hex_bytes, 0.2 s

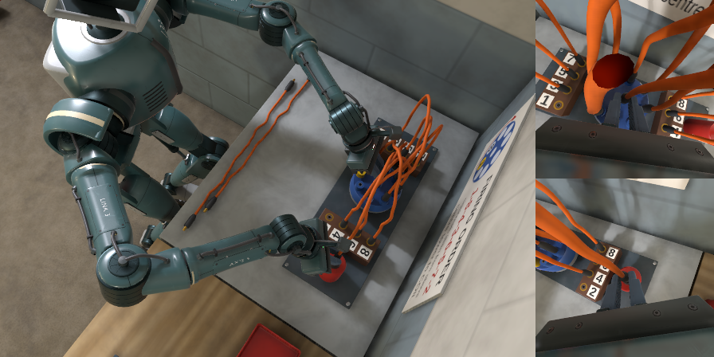R 181 995 275, 58 82 2, 3 1 -100, 14. L 307 996 487, 54 81 -23, -39 0 -92, 15. Base. Camera 1139, 3 90 42, 100 -3 0

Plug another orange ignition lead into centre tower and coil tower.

7D6810850800800800FF27CD80084D800800800FF0800800800
